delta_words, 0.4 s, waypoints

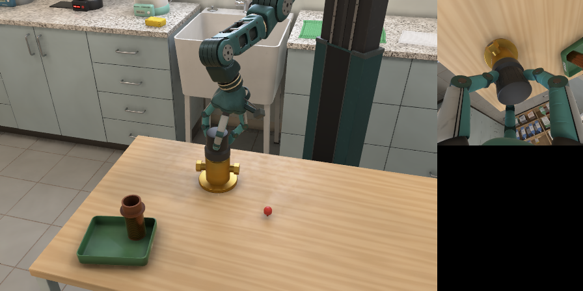R -8 602 933, -26 96 -9, -90 -28 -34, 51, tips 0 -31 151, 30 18 152, -31 18 152. Base. Camera 1603, -1 55 83, 100 1 0

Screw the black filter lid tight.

R left 4 up 1 near 3 tipnear 1 cw 51 close 15t500531484i456478471m545476471 B500500500
